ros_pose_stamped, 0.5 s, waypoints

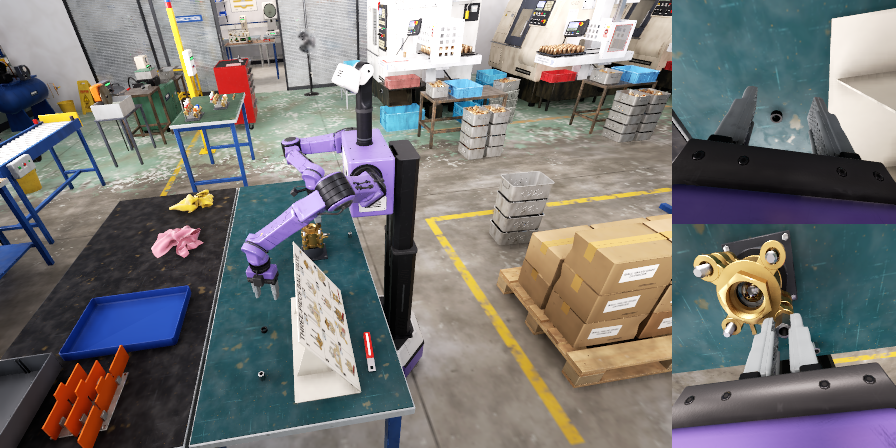R 265 47 158, 0 1 -100, 8 -100 -1, 16. L 460 419 101, -1 0 -100, -96 27 1, 57. Base. Camera 236 1339 982, -3 -83 -55, -100 8 -6
right_pose: {position: {x: 0.2647, y: 0.0471, z: 0.1585}, orientation: {x: -0.999, y: -0.038, z: -0.001, w: 0.003}}
right_gripper: {position: 0.0162}
left_pose: {position: {x: 0.4600, y: 0.4195, z: 0.1006}, orientation: {x: 0.606, y: -0.795, z: -0.004, w: 0.001}}
left_gripper: {position: 0.0569}
base: {forward: 0.0000, left: 0.0000, turn_left: 0.000}

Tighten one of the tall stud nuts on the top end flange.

right_pose: {position: {x: 0.2648, y: 0.0471, z: 0.1582}, orientation: {x: -0.826, y: 0.564, z: 0.000, w: 0.001}}
right_gripper: {position: 0.0002}
left_pose: {position: {x: 0.4602, y: 0.4200, z: 0.1007}, orientation: {x: 0.606, y: -0.795, z: -0.003, w: 0.001}}
base: {forward: -0.0001, left: 0.0000, turn_left: 0.001}
